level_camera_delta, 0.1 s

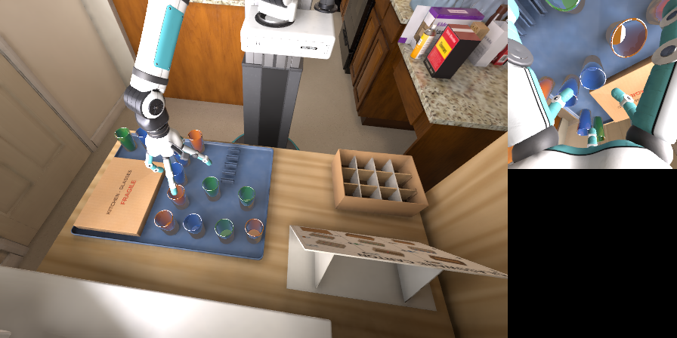R -250 617 439, 0 100 0, -100 0 7, 158, tips 0 -118 127, 111 -36 129, 25 35 147, -69 95 129, -41 -13 147. Base. Camera 1552, 1 83 56, 100 -2 0

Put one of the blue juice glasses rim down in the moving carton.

R500506499500500500500t500500500i500500500m500500500r500500499l500500500 B500500500
